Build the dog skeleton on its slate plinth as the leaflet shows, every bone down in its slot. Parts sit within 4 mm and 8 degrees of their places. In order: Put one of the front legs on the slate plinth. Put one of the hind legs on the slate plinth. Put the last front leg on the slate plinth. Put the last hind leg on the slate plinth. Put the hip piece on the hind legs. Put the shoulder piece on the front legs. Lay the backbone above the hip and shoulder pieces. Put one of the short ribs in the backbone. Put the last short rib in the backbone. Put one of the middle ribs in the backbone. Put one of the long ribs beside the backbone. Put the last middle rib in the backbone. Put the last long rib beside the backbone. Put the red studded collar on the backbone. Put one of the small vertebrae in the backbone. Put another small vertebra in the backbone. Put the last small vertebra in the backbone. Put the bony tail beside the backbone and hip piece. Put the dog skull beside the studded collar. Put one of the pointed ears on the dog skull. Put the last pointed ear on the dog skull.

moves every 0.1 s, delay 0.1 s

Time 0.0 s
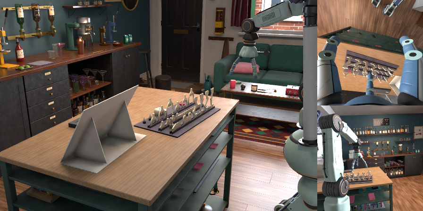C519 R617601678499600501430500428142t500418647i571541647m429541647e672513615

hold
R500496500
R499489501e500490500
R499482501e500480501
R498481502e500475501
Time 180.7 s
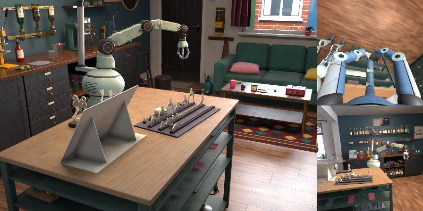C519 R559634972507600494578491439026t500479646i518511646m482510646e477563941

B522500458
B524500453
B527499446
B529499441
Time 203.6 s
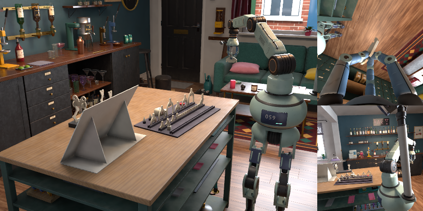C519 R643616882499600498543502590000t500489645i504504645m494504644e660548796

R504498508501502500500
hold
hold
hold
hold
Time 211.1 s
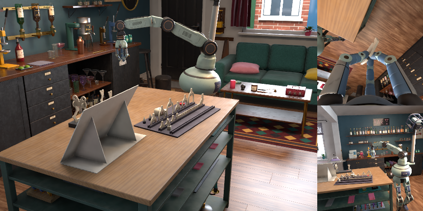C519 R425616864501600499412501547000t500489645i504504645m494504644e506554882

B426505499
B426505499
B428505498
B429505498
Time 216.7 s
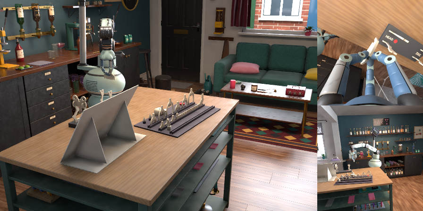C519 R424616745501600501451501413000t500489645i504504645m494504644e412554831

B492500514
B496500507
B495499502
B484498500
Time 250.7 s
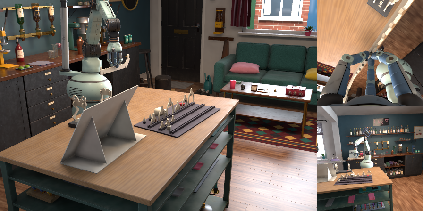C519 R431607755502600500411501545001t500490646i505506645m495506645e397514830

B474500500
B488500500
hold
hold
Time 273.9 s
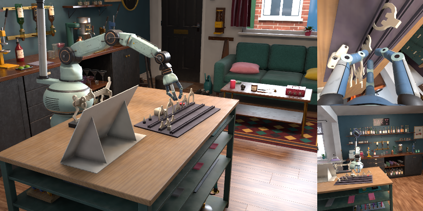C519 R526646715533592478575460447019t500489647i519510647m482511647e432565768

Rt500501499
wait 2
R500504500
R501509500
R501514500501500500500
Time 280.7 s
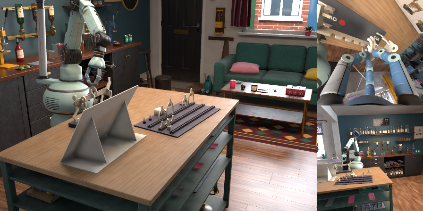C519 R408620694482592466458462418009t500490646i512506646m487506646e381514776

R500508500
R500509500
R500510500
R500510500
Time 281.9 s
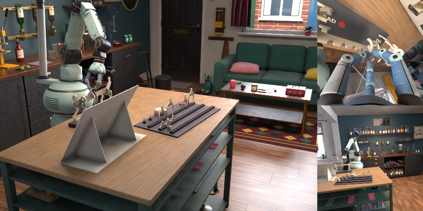C519 R409626694482592466458462418015t500490646i516509646m483509646e383515774

Rm498502500
Ri502501501
Ri500500501m501500501
hold
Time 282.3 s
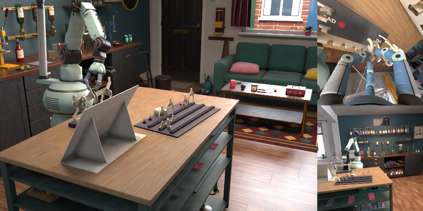C519 R409626694482592466458462418019t500490646i519511646m481511646e383515774

hold
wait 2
R500496500
R500491500
R501483500
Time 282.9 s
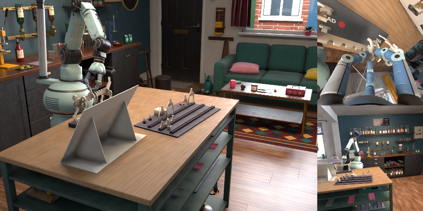C519 R409625694482592466458462418018t500490646i518510647m482510647e382515774

R504479499500498500500
R512483498500494500500
R521489497500491500500
R531498496500487500500
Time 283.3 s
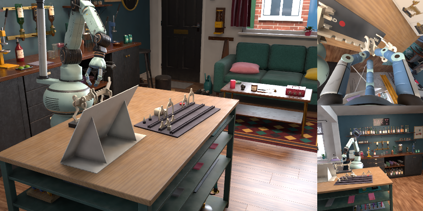C519 R412618694485592465462462416018t500490646i518510647m482510647e382514777

R538505495500483500500
R540509494500481500500
R542510493500481499500
R542510494500481499500
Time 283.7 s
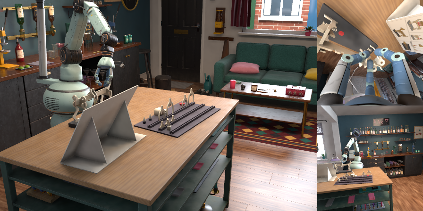C519 R426619692492592462481461410018t500490646i518510647m482510647e387517774

R542510494500481499500
R542510494500481499500
R542509493500481499500
R541509493499481499500
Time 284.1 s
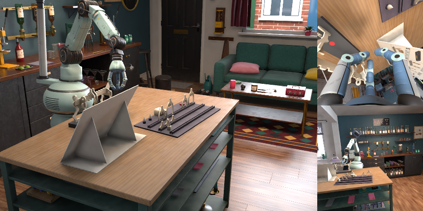C519 R445624689503592462507462408018t500490646i518510647m482510647e394522770

R541510494499481499500
R542510494500481499500
R541509494500481500500
R542510494500481500500
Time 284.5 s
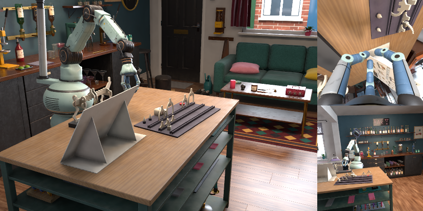C519 R466628686515592464536461415018t500490646i518510647m482510647e404532763

R542510493500481499500
R541510493500481499500
R541510493500481499500
R542510494500481499500
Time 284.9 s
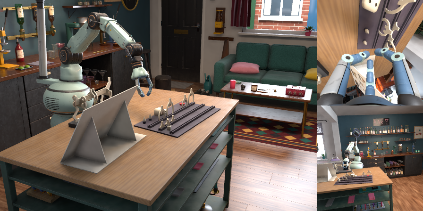C519 R482632683523592469556462426018t500490646i518510647m482510647e410541759

R539510494499482499500
R532513494499486499500
R524514496500489499500
R514513498500493499500
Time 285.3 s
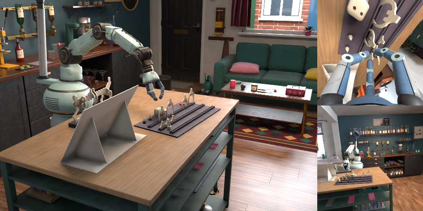C519 R498636681530592475572461443018t500490646i518510647m482510647e418555753

R505510499
R501505500
hold
hold
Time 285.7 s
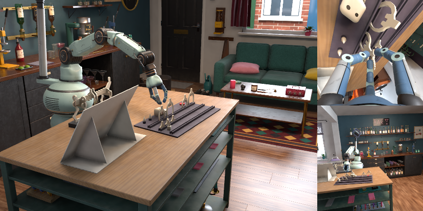C519 R502641680532592477575460447018t500490646i518510647m482510647e420561751

hold
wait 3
R500504499
R500508498
R500513498
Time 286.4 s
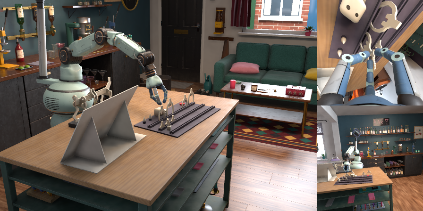C519 R502642680532592477575460447018t500490646i518510647m482510647e420561751

R500516499
R500513500
R500508501
hold
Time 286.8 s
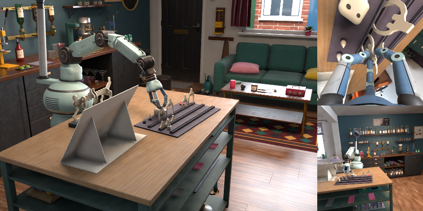C519 R502647680532592477575460447018t500490646i518510647m482510647e420564750

hold
hold
Ri495497500m505497500
hold
Ri495497500m506497500
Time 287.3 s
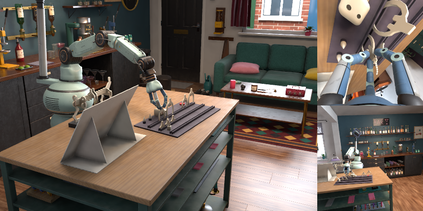C519 R502648680532592477575460447014t500490646i516509647m485508647e421564750

Ri496498500
hold
Ri496498499m503499499
Ri494498498m504498498
Ri493498497m506498497
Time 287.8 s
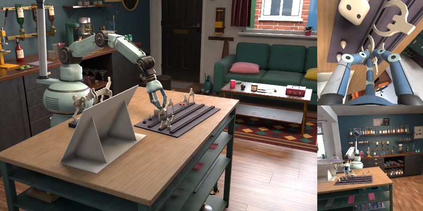C519 R502648680532592477575460447010t500490646i513507647m487507647e421564750

Ri492498497m507498496
Rm508499496
Ri492499496m508500496
hold
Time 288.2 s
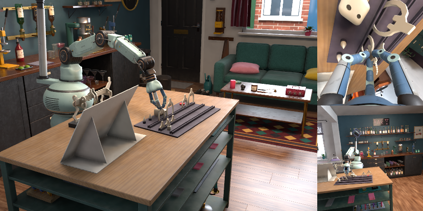C519 R502648680532592477575460447009t500490646i512506647m487506646e421564750

hold
R500496500
R500492500
R500484499
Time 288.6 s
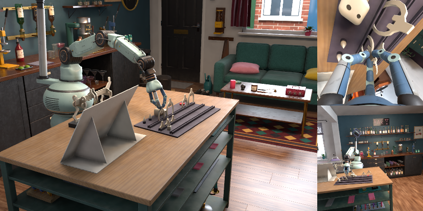C519 R502647680532592477575460447009t500490646i512506646m487506646e420564750

R499478500
R494475501501503500500
R488476503501506500500
R479478505500510500500
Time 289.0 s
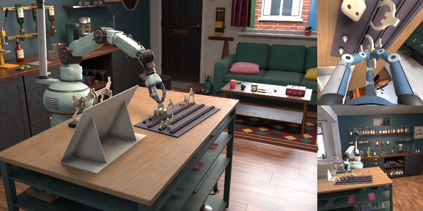C519 R499636680532592476573461444009t500490646i512506646m487507646e418557752

R470481507500513500500
R464483508500516500500
R462484509500518501500
R461485509500518501500
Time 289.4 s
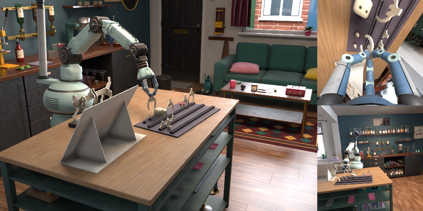C519 R485629684526592470558460429009t500490646i512506646m487507646e410541759

R461485509500518501500
R461485508500518501500
R461485509501518501500
R461486509501518501500
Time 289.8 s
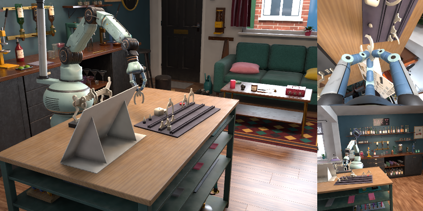C519 R468622687517592464537460416009t500490646i512506646m487507646e402529766

R461485508500519501500
R461485508500519501500
R461485509500518501500
R462485508500518501500
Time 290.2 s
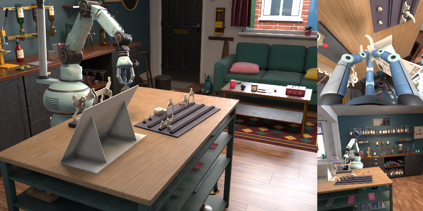C519 R450616691507592461513461409009t500490646i512506646m487507646e394520773

R461485508500519501500
R461485508501518501500
R461485509501518501500
R461485508500518501500
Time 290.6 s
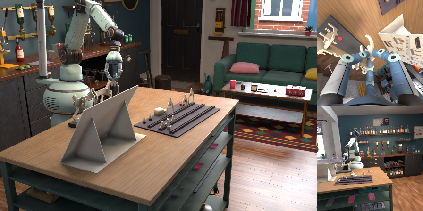C519 R433610695496592462488461409009t500490646i512506646m487507646e385515779

R462485508500518501500
R463487508500518500500
R465490507500516500500
R473497505500513501500
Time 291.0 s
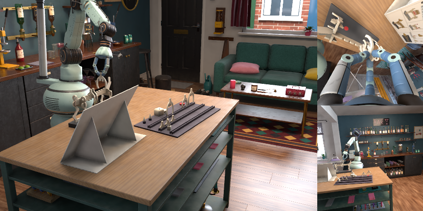C519 R417604698486592464465461415009t500490646i512506646m487507646e378511784

R481503504500509501500
R490507502501505501500
R496508501
R500506500
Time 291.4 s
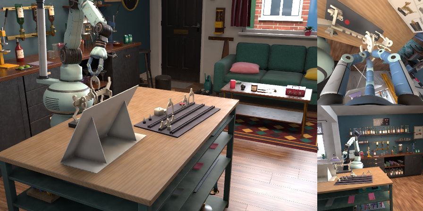C519 R411606700482592466458462418009t500490646i512506646m487507646e377510784

hold
R500500500
hold
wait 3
R500506500499501498500
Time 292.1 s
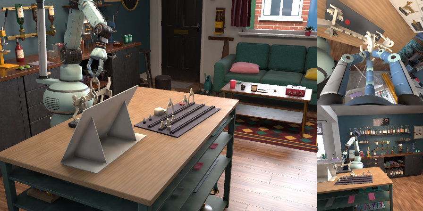C519 R411607700482592466458461418009t500490646i512506646m487507646e377510784

R500513500498502497500
R499523500
R500530500499501499500
R500526500
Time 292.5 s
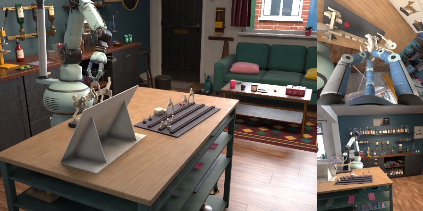C519 R411614699484592464456461419009t500490646i512506646m487507646e378511783

R500518500
R500512501
R500509500
R500510500
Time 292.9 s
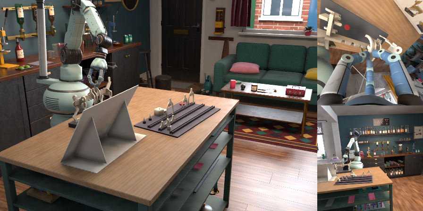C519 R411622699484592464455461420009t500490646i512506646m487507646e381513779

R500512500
R500510500
R500506500
hold
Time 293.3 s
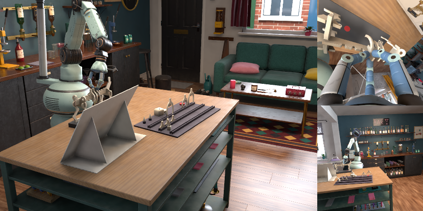C519 R411626699484592464455461420009t500490646i512506646m487507646e383514777

hold
Ri505503500m495503500
Rm495503499
Ri505503499
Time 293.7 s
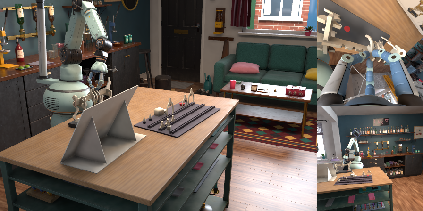C519 R411626699484592464455461420013t500490646i515508646m485508646e383514777

Ri505503499m495503500
Ri503502500m498501501
hold
Ri500500501
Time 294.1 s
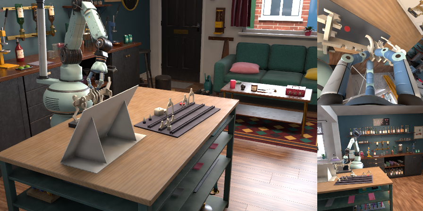C519 R411626699484592464455461420019t500490646i519510646m481510646e383514777

hold
Ri499500501
hold
hold
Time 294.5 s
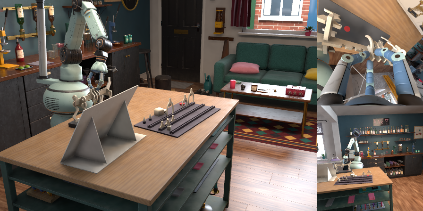C519 R411626699484592464455461420019t500490646i519510647m481510646e383514777

hold
hold
hold
R500496500
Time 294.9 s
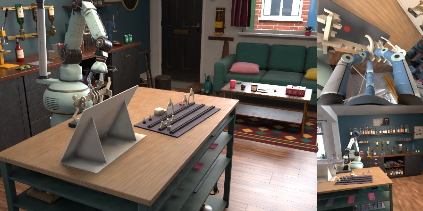C519 R411626699484592464455461420018t500490646i518510647m482510646e383514777

R500491500
R501484500500499500500
R504479500500498500500
R513482500500495500500
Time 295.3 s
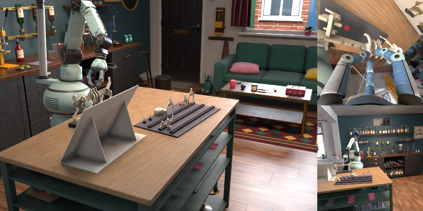C519 R412620699485592464456461419018t500490646i518510647m482510646e381512780

R523488500500491501500
R534497500500486501500
R542503499500483500500
R545506499500481500500
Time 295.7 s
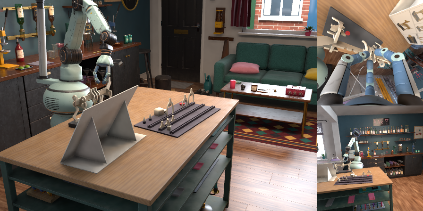C519 R426618699491592461473460412018t500490646i518510647m482510646e385514780

R546508500500481500500
R546508500500481500500
R546507499500481500500
R546507499500481499500
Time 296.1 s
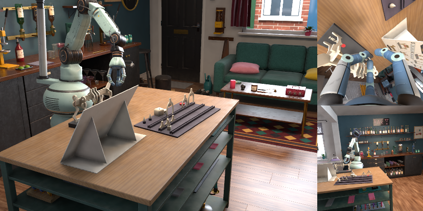C519 R444620699500592460496460408018t500490646i518510647m482510646e391517778

R545507500500481499500
R545507500500481500500
R546507499500481500500
R546507499500481499500
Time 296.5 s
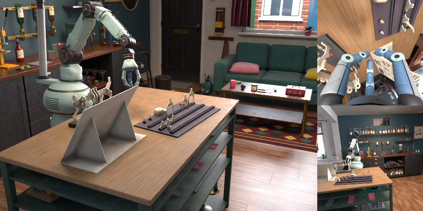C519 R464623699511592462522460411018t500490646i518510647m482510646e400523774

R546507499500480499500
R546507499500480500500
R546508499500481500500
R546508499500481499500
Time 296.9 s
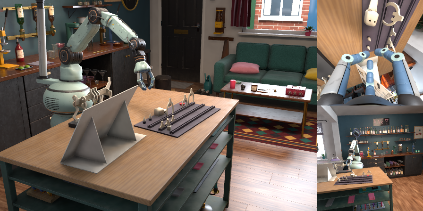C519 R484626698521592467547461421018t500490646i518510647m482510646e409532770

R546507499500481499500
R545507499500481500500
R543509499499482500500
R536512499499485499500
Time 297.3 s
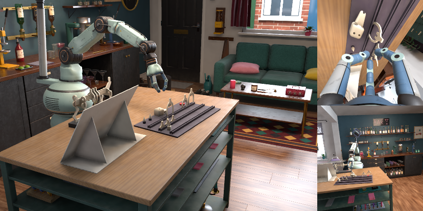C519 R506630698529592474569461439018t500490646i518510647m482510646e420549763

R526513499500489499500
R515511499500493499500
R507509499
R502505500
